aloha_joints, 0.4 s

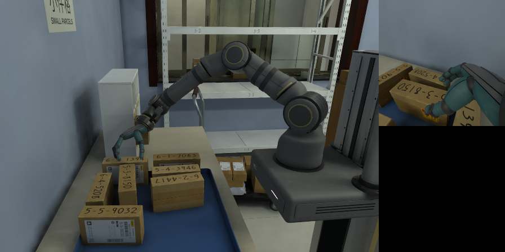R joints 44 52 23 82 -128 -49 124, 577 -80 139, -4 70 -71, 100 6 1, 56, tips 12 5 105, 18 74 106, 3 73 105. Torso joints 574. Base. Camera 482 713 527, -11 -93 -34, -99 11 1
[0.771, 0.901, 0.395, 1.425, -2.228, -0.848, 2.166, 0.69, 0.012, 0.005, 0.105, 0.018, 0.074, 0.106, 0.003, 0.073, 0.105, 0.574, 0.000, 0.000, 0.000]

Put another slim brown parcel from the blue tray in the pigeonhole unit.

[0.738, 0.932, 0.413, 1.377, -2.261, -0.842, 2.211, 0.69, 0.012, 0.005, 0.105, 0.019, 0.073, 0.106, 0.003, 0.074, 0.105, 0.575, 0.000, 0.000, 0.000]
